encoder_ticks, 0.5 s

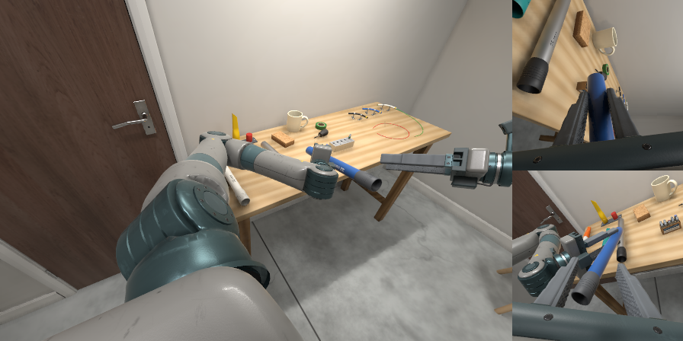R joints 66 -11 -42 62 98 -81 167, 587 300 1066, -39 84 -37, 78 8 -62, 62. L joints 38 65 -53 137 -3 -114 -1, 548 519 963, 60 72 -34, 25 23 94, 31. Torso joints 660. Camera 93 79 1394, 34 68 -65, 90 -44 0
2804,1926,1575,2754,3163,1129,3947,62,2484,2790,1448,3604,2015,747,2042,31,660

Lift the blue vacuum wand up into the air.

2848,1875,1498,2662,3161,1211,4023,62,2443,2751,1417,3566,1802,793,2161,0,661
